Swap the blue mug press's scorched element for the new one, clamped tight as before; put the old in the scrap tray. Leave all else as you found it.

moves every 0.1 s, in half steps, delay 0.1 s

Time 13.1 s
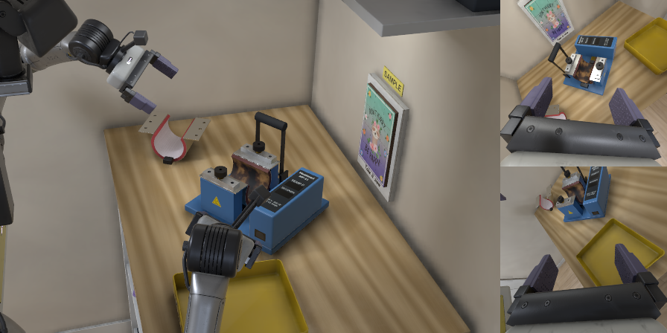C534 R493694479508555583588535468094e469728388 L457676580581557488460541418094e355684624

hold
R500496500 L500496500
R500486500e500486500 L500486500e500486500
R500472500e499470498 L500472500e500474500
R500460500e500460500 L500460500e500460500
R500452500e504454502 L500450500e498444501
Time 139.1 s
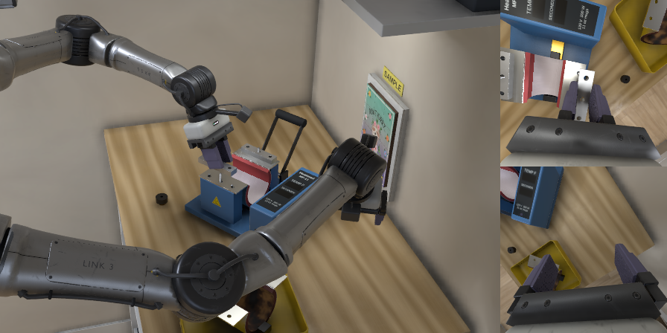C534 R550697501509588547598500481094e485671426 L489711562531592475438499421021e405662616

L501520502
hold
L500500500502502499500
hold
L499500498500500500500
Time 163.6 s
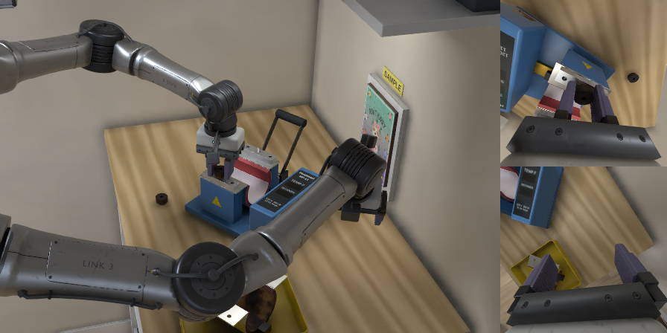C534 R550697501509588547598500481094e485671426 L488720565500600500405500530028e419662608

L499500498500616500500
L499502498500616500500
L499502498500614500500
L499502498500606500500
L499502498500566500500
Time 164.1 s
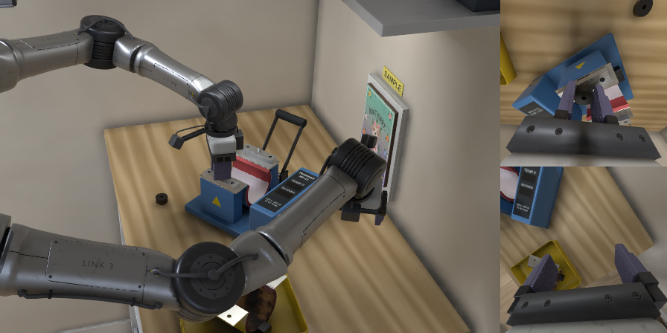C534 R550697501509588547598500481094e485671426 L488720565500600500493500600028e420660608

L499500498500524500500
hold
hold
L499500498500498500510
L499500498500498500509
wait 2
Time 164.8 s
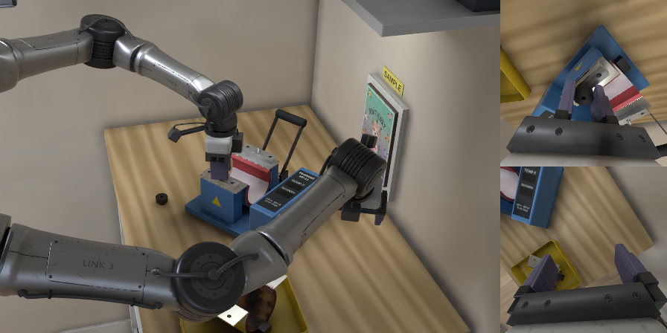C534 R550697501509588547598500481094e485671426 L488720565500600500513500599028e420659608

hold
hold
L501500502500492500500
L501500502500452500500e500498500
L500500500500408500500
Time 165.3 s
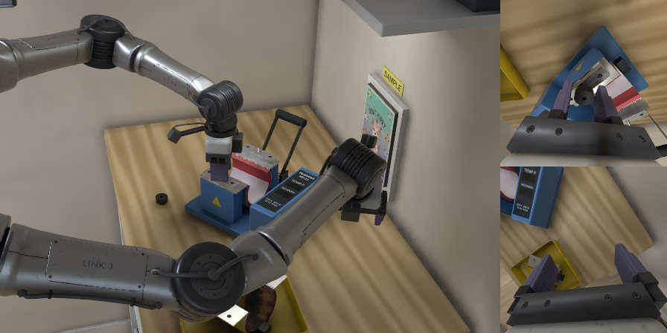C534 R550697501509588547598500481094e485671426 L488720565500600500505500600037e420659608

L500500500500388500500
L500502500500386500500
L500500500500386500500
L500498500500386500500e500502500
L500500500500386500500
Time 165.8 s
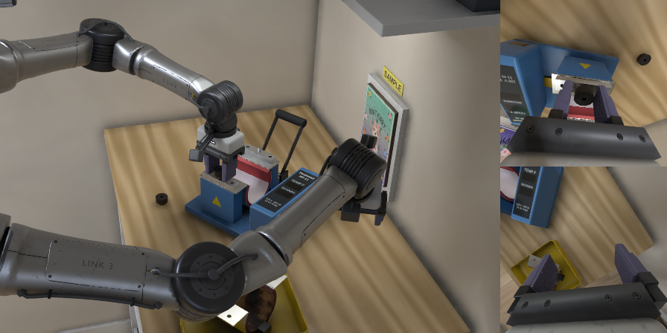C534 R550698501509588547598500481094e485671426 L488720565500600500416500555037e419661608

L500500500500384500500
L500500500500384500500
L500500500500386500500
L500500500500386500500
L500502500500386500500
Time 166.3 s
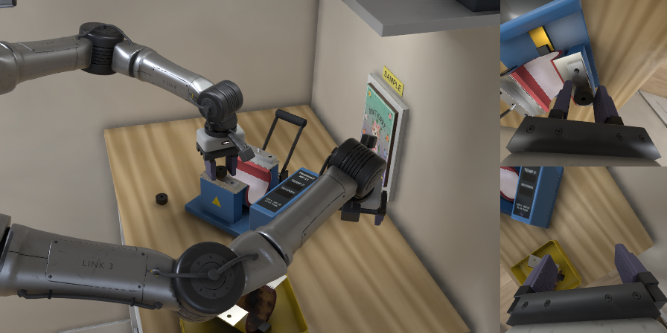C534 R550697501509588547598500481094e485671426 L488720565500600500408500460037e419663608

L500500500500386500500
L500500500500386500500e500502500
L500500500500386500500
L500500500500384500500
L500500500500386500500
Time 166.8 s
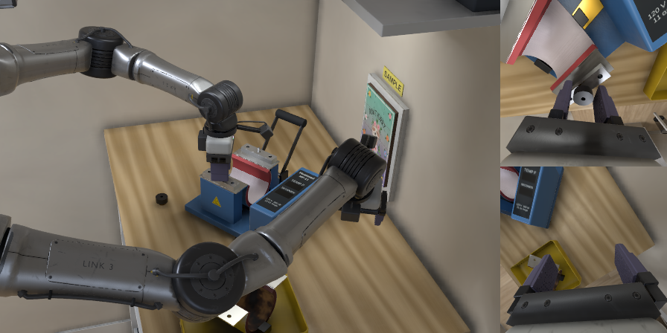C534 R550697501509588547598500481094e485671426 L488720565500600500503500400037e418666607

L500500500500386500500
L500500500500386500500
L500500500500386500500
L500500500500384500500
L500500500500386500500
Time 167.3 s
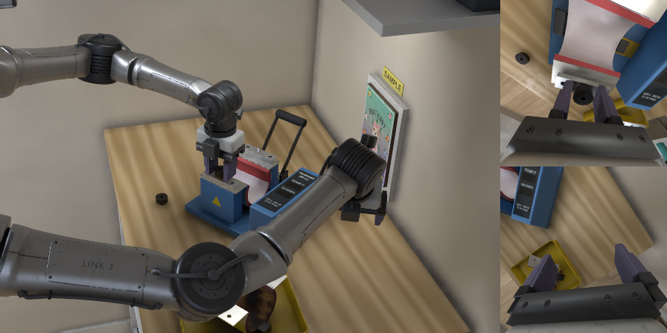C534 R550697501509588547598500481094e485671426 L488720565500600500590499457037e417669607

L500500500500386500500
L500500500500394500463e499506498
L500500500500434500500
L500500500500476500500
hold
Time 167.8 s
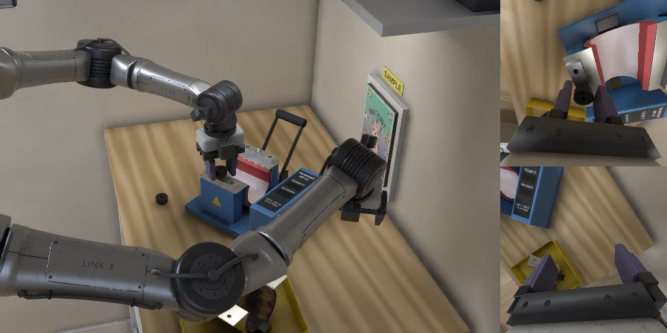C534 R550697501509588547598500481094e485671426 L488720565500600500592499539033e417672606

hold
hold
L500500500500508500500
L500500500500550500500
L500500500500592500500
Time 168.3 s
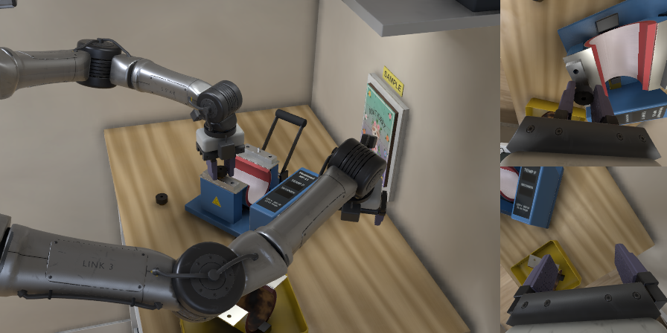C534 R550698501509588547598500481094e485671426 L488720565500600500595499532028e417672606

L500500500500610500500
L500500500500614500500
L500500500500614500500
L500500500500614500500
L500500500500616500500
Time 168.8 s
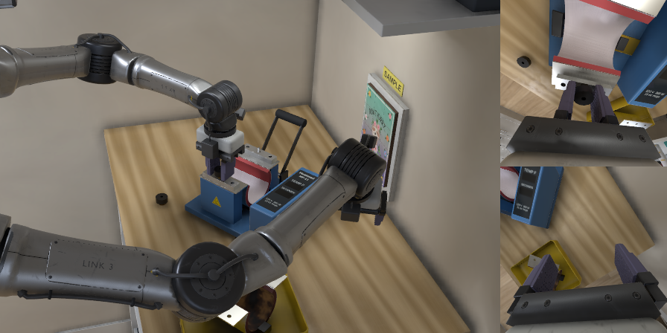C534 R549698501509588547598500481094e485671426 L488720565500600500575499434028e417669607

L500500500500614500500
L500500500500614500500
L500500500500614500500e506484501
L500500500500616500500
L500500500500616500500
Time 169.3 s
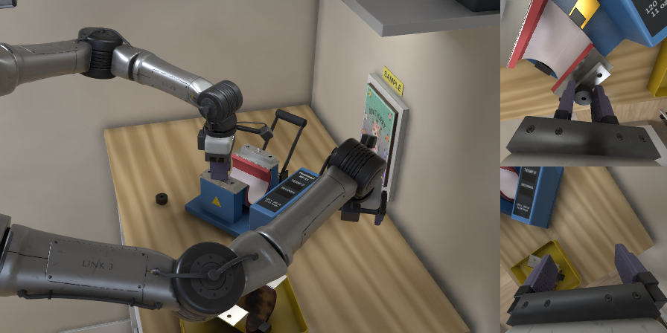C534 R549697501509588547598500481094e485671426 L488720565500600499487499401028e418666607

L502500499500614500500
L502500499500614500500
L500500500500616500500
L500500500500614500500
L499500498500614500500e503488501
